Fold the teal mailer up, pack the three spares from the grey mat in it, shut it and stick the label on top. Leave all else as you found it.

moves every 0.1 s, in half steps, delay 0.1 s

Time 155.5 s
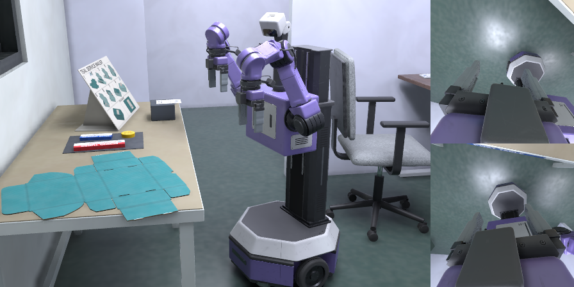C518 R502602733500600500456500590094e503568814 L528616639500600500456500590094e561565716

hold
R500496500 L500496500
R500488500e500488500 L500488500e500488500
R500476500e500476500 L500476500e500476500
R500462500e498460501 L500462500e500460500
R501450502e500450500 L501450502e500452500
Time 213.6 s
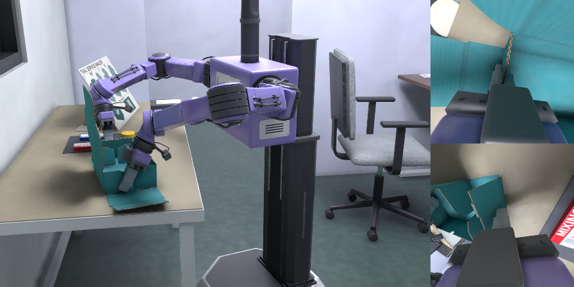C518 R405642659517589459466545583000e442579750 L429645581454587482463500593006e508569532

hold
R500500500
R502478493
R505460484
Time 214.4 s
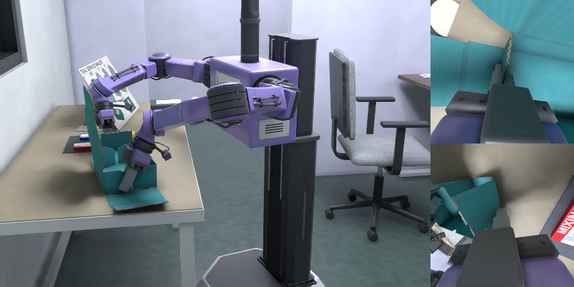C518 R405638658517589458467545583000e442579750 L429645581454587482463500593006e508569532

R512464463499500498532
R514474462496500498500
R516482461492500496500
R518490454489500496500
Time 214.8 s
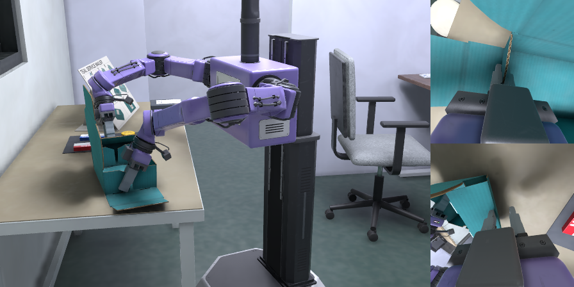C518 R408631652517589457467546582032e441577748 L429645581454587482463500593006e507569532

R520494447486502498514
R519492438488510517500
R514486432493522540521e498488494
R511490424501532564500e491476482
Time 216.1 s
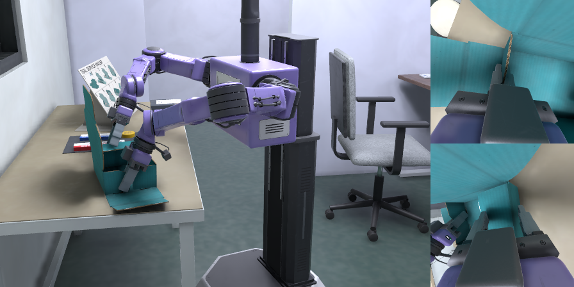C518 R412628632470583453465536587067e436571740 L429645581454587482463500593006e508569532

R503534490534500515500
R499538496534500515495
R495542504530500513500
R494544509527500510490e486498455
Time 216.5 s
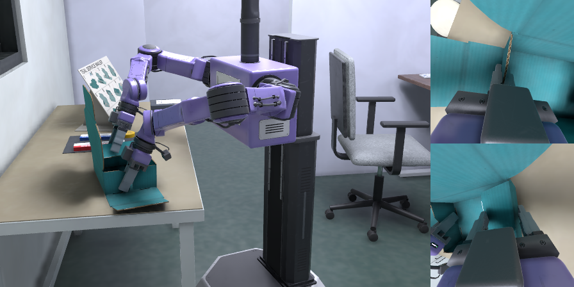C518 R413633631464588469463517591062e433568729 L429645581454587482463500593006e507569532

R491546514524500509500e488506461
R492546516524500509490
R492536519523500510500
R492524516522500509490
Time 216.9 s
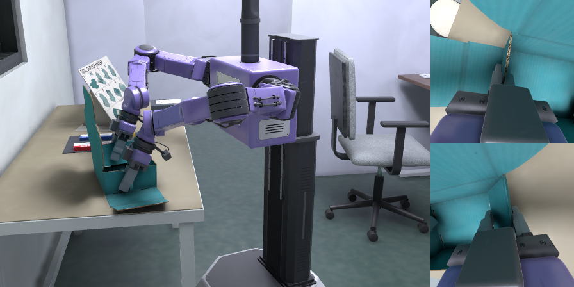C518 R412639633459589480462504593042e431568725 L429645581454587482463500593006e508569532

R492508516519500508500
R492504516518502507490
R491502514514502505500
R493502510508500504490
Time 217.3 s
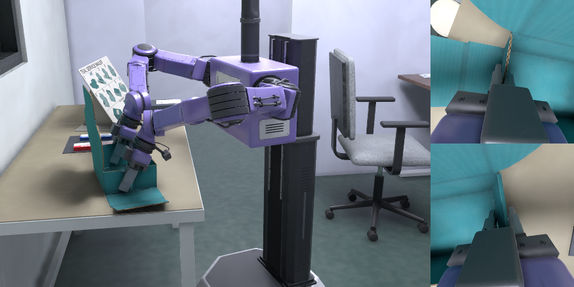C518 R411641636455589490463491592027e430566720 L429645581454587482463500593006e507569532

R492502509504500502490
R495504506503500500490
R494506505500502500490
R495510504500502500492
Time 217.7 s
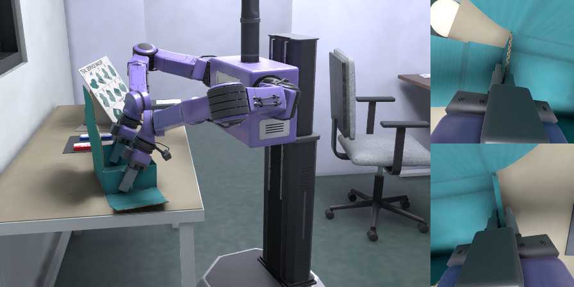C518 R410641637455589490462492592016e431567722 L429645581454587482463499593006e508569532

R495510504503502500492
R495508504506500501493
R495508504507500502500
hold
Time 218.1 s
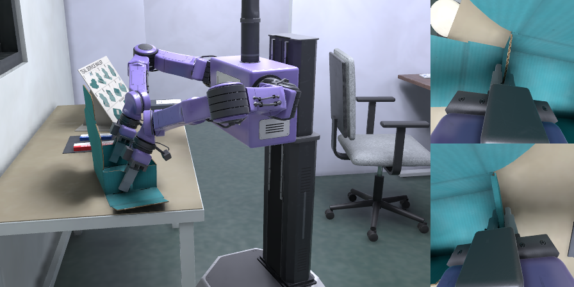C518 R410642637456589488463494593014e431567723 L429645581454587482463500593006e507569532

hold
hold
hold
hold
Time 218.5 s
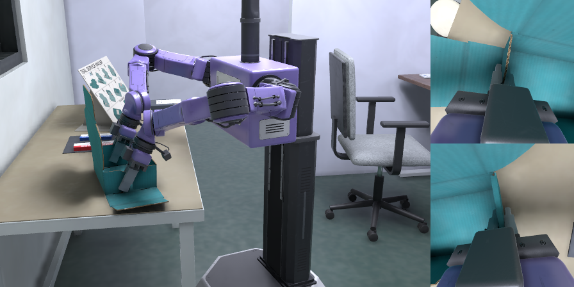C518 R410642637456589488463494593014e431567723 L429645581454587482463500593006e507569532

R495520504507500502509
R495532504
R495542506506500501509e494520489
R496544505502500499509
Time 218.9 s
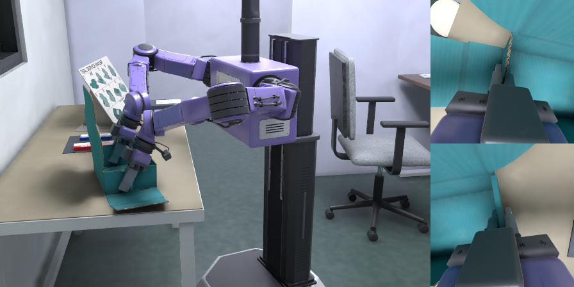C518 R410643637455589489463493593016e431568722 L430645581454587482463500593006e507569532

R495538504
R495534504
R494530502500498503509
hold
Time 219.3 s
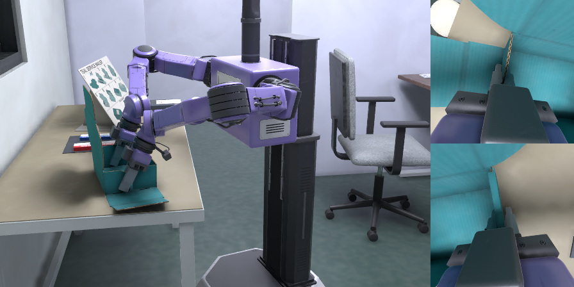C518 R411645637457590490464493593017e430569722 L430645581454587482463500593006e507569532

hold
R495518496495498504490 L498506501
R497510492491498502500 L498504501
R497510492495498504492 L498502501
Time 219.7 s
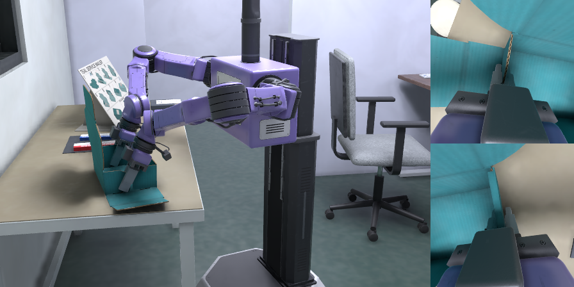C518 R411645637458590489464495593015e430569723 L430645581454587482463500593006e507569532

R496510495499498506493 L497502500498500501520
R495510496502498506493
R495510496502498506493
hold
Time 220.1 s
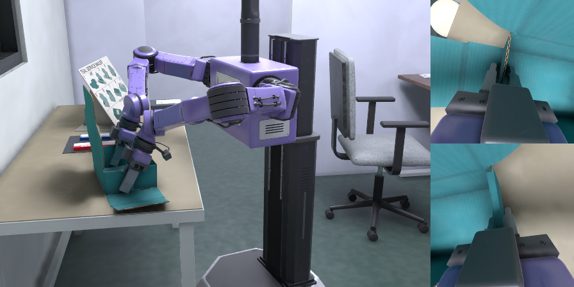C518 R411645636459590485463499593013e431570724 L430645581454587482463500593026e507569532

R496510498 L499496498
L506458501
L514414499500500497500e528458494
L527382492503500490500e544446489
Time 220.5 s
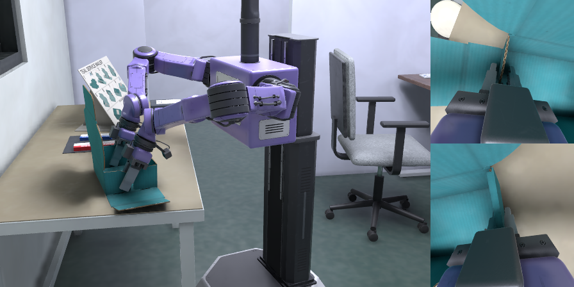C518 R411645636460590485462499593013e431570724 L430641581454587481463500593026e508568532

L540382477508500481474e558452484
L555414446511500472500e575470474
L566450415515500464500e586496465
L568486391517500460500e585518464
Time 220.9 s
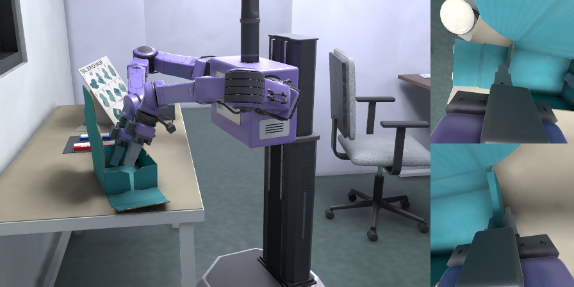C518 R411645636460590485462499593013e431569724 L437623576463592485463500593000e517560529

L564510379517500460500e574526469
L554532375516500458500e556532475
L546546375516500458500e535530484
L536568388515500464500e514534489
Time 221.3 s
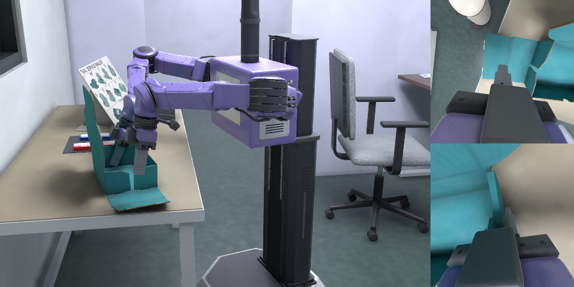C518 R411645636460590485462499593013e431570724 L448626554488599495463500593000e531565523

L527584410511500472500e504534492
L517588442e498532494
L508578474e490528497
L500562497
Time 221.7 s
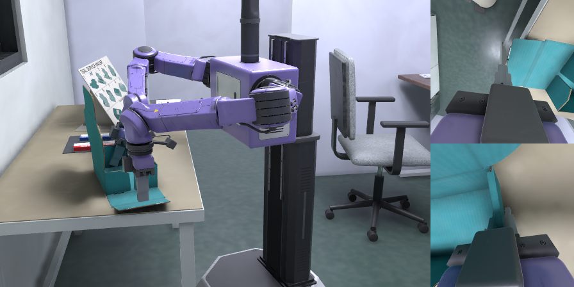C518 R411645636460590485462499592013e431570724 L452639542500600500463500593000e532570522

L494548509
L491530514
L492512519
L492484519
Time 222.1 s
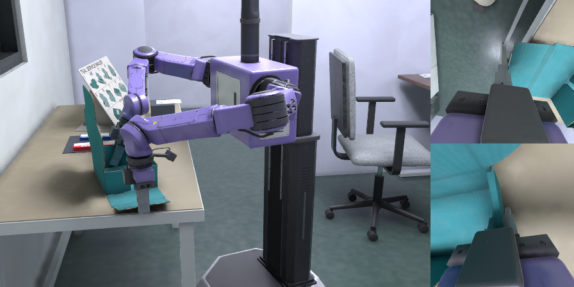C518 R411645636460590485462499592013e431570724 L451645543500600500463500593000e530572522

L489464526503500500500
L483448538512500503500
L477444552523500508500
L472452566535502514500
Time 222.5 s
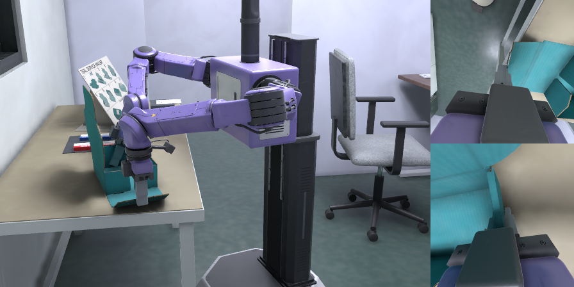C518 R411645636460590485462499592013e431570724 L450639547499600502463498593000e529569523

L468464577546502518500e515516494
L469486576551500522500e514532492
L471504564554500522500
L483532540543500518500
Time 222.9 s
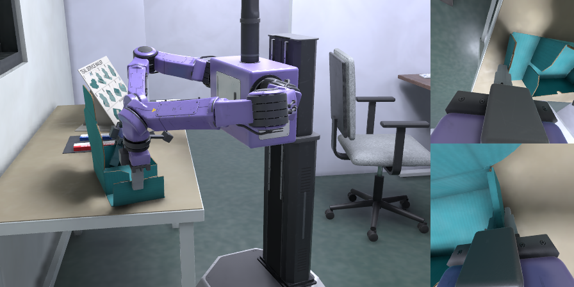C518 R411645636460590485462499593013e431570724 L444634560488595530465468588000e531572522

L492556516528500511500
L500568497515500506500
L504566489
L504548489503500500500
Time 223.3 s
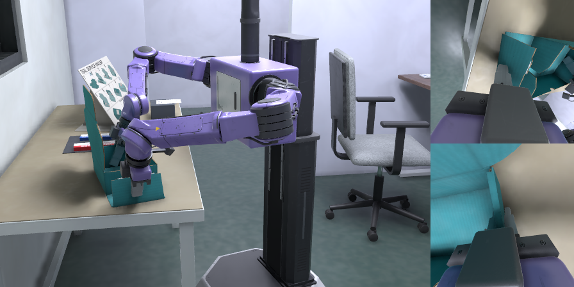C518 R411645636460590485462499592013e431570724 L444641562483589542467455583000e533576521

hold
L500502500
L496480505
L492462513
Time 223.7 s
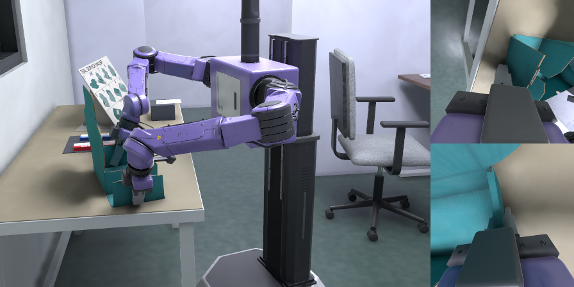C518 R411645636460590485462499592013e431570724 L444645560483589542467455583000e533578521

L490450520e494488502
L486448528e490488503
L485450534500500500514
L485456536
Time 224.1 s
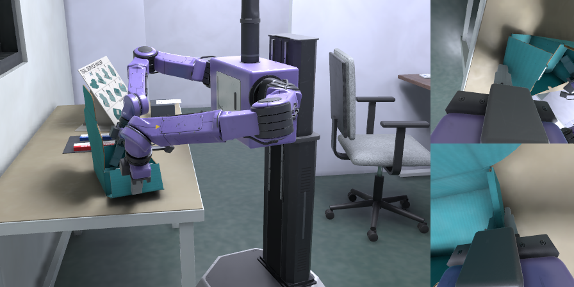C518 R411645636460590485462499592013e431570724 L443637563484589542467455583000e533576521

L485464536501500502530
L484474535504502502500
L483484538510502503500
L481490544512502503500
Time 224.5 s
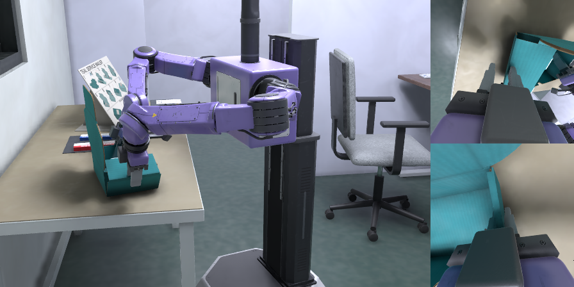C518 R411645636460590485462499592013e431570724 L441631569483589543467454582032e530573522

L477494552510498507514
L470492557497488520500
L463486558478478534521e495486504
L456490561455470546500e480470510
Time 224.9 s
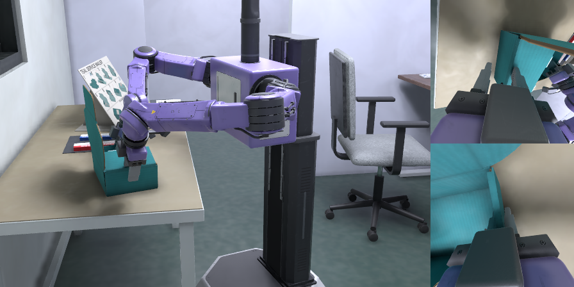C518 R411645636460590485462499593013e431570725 L436629578472586542467450580067e528572522

L452492563443468550500e456456521
L464496549456476541500
L479496528
L490496507491496512500
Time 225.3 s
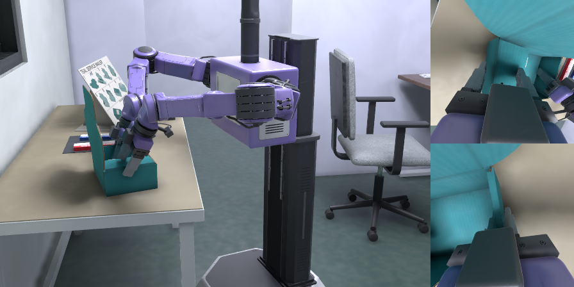C518 R411645636460590485462499593013e431570724 L431628586448584514465464586067e522567525

L497500500
hold
hold
hold
hold
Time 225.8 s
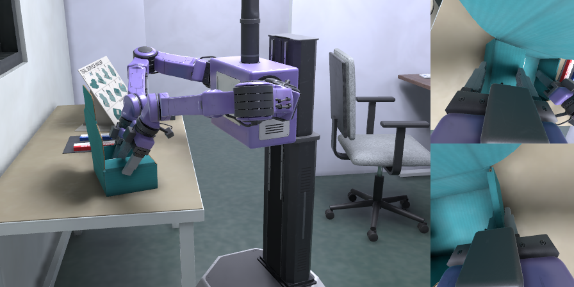C518 R411645636460590485462499592013e431570724 L430628587446583513466464587067e522566525

hold
hold
hold
L496514505488500494500
L496526508474500489500
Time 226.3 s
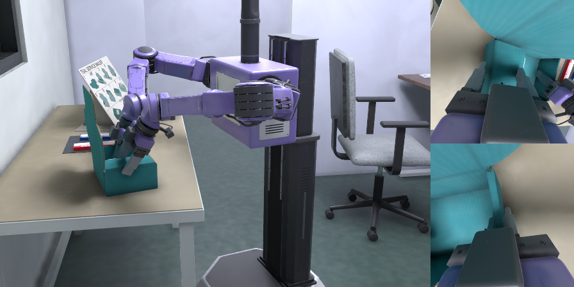C518 R411645636460590485462499592013e431570724 L430628587446584512466465587067e522566526

L496536508466500485500
L497538502465500486495
L501542494470500487500
L503546490474500489490e456498525
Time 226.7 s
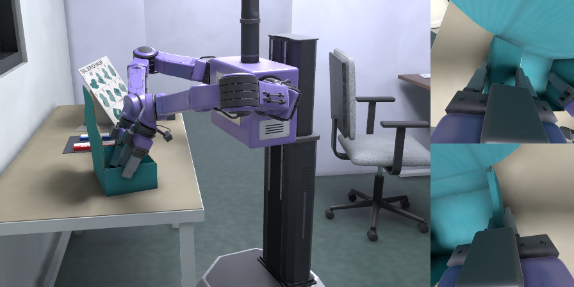C518 R411645636460590485462499593013e431570724 L430633587452588497464483592062e514563530

L504548485477500490500
L504548485477500490490
L506536481477500490500
L505526484478500491489
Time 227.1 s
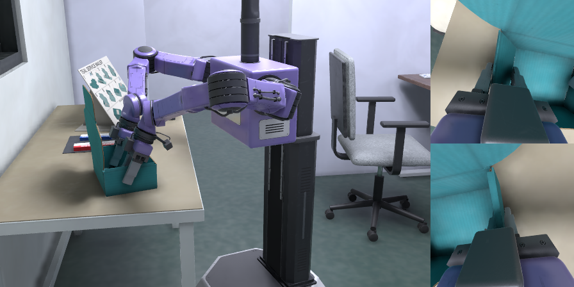C518 R411645636460590485462499593013e431570724 L431640585457589485463499593043e507562534

L504510482481500492500
L505506484481500492490
L505504486
L503504490494500495490
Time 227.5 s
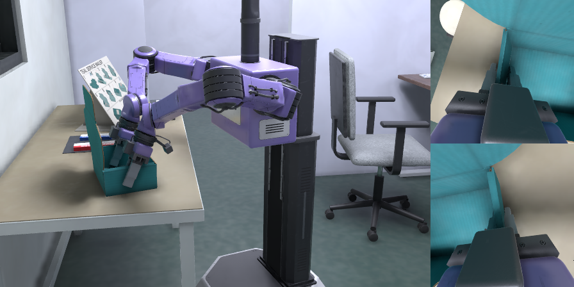C518 R411645636460590485462499593013e431570724 L432641582461589476464509593027e504560537

L501504492499500498490
L501504494499500498490
L501506494500500500490
L499510496499498498492
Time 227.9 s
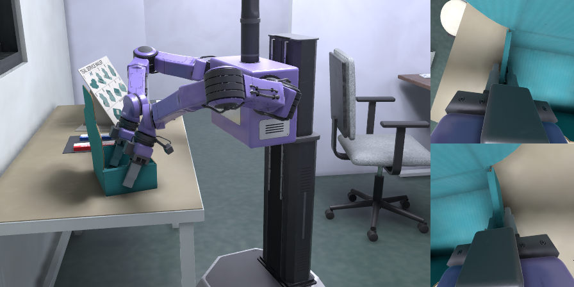C518 R411645636460590485462499593013e431570725 L433641581460589477464508593016e506560536

L499510496499498498492
L499510496496500498493
L499510496495500496493
L499510496493500498493
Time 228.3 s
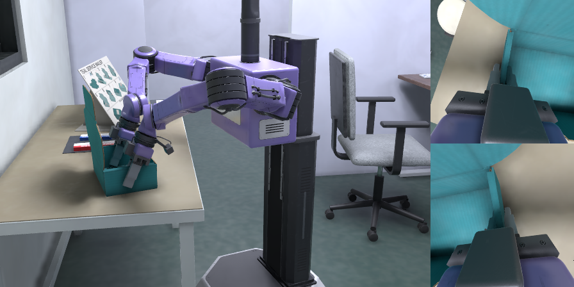C518 R411645636460590485462499593013e431570724 L433642581460589479463506593014e506561535

Le491504504
L499510496492500496500
hold
hold
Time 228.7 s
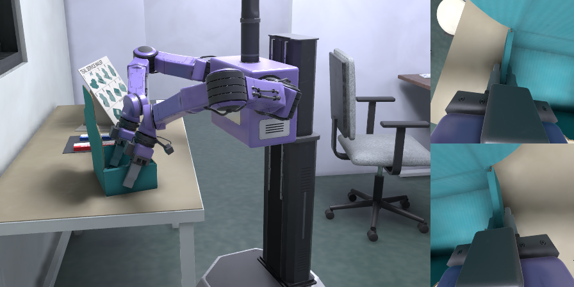C518 R411645636460590485462499593013e431570724 L433642581460589479463505593014e506561535

hold
L499522496493500498509
L501534494
L501542494496500498509
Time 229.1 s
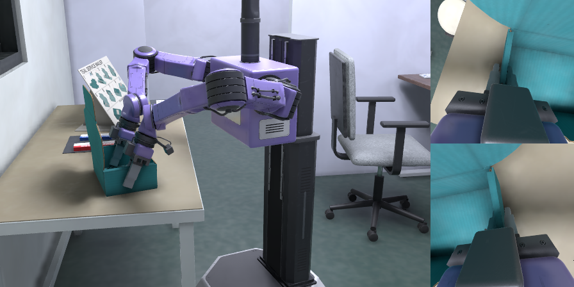C518 R411645636460590485462499593013e431570724 L433642581459588477463507593016e506561536

L501546494499500496509
L499538496
L499534496498502501509
hold
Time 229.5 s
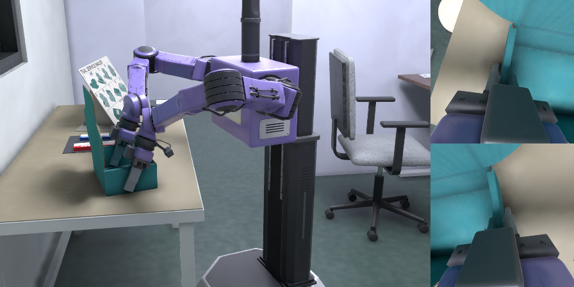C518 R411645636460590485462499593013e431570724 L433645581462590477462508592017e505562536

L496528495
hold
hold
hold
hold
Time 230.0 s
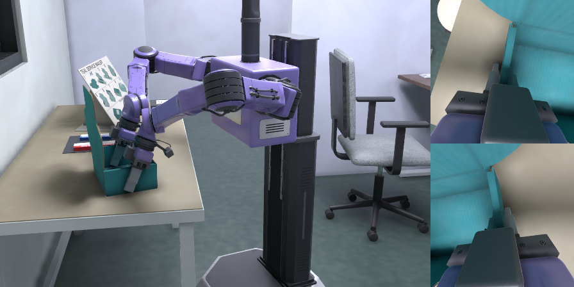C518 R411645636460590485462499593013e431570724 L433645581462590478463507592017e505562536

hold
hold
hold
hold
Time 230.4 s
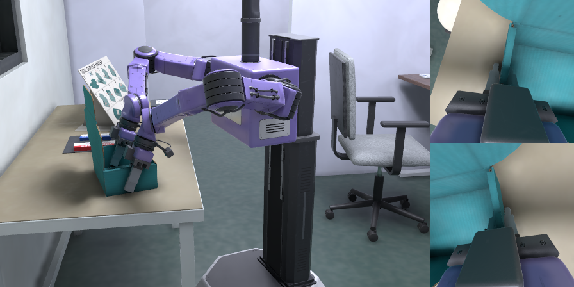C518 R411645636460590485462499593013e431570724 L433645581462590478463507592017e505562536

hold
hold
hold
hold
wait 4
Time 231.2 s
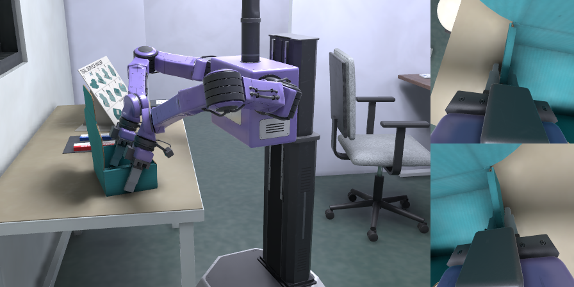C518 R411645636460590485462499593013e431570724 L433645581462590478463507593017e505562536

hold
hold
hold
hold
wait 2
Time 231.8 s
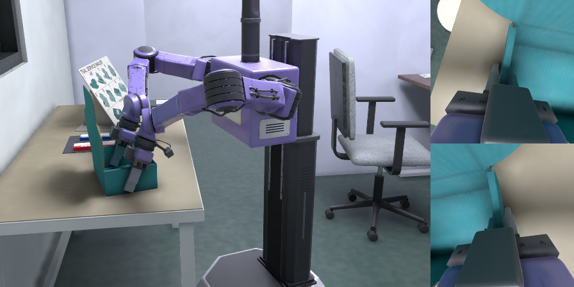C518 R411645636460590485462499593013e431570724 L433645581462590478463507593017e505562536

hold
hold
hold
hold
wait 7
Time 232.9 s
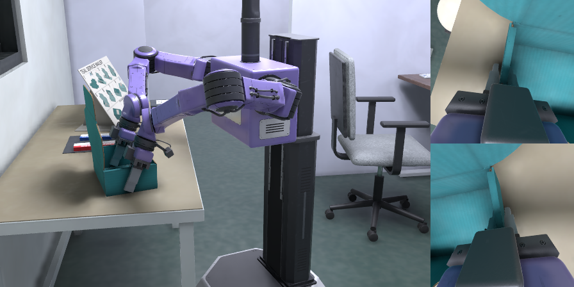C518 R411645636460590485462499593013e431570724 L433645581462590478463507593017e505562536

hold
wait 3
R497500500499500506519 L496508498505502506515
R498490501496500505500 L497492502511502512500e524508482
R498488501495500504500 L497488502511500512500e526506481
